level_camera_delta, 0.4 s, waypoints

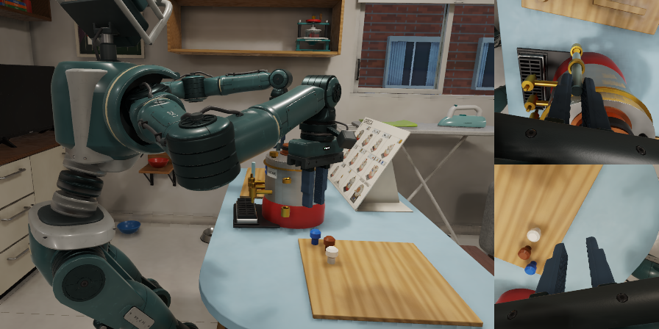R 136 237 689, 0 100 -2, -78 -1 -62, 24. L 106 219 1178, 0 100 0, 99 0 -11, 13. Base. Camera 428, 0 24 97, 100 -2 0

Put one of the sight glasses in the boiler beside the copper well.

R500500500 L500532500500500500498 B500500500
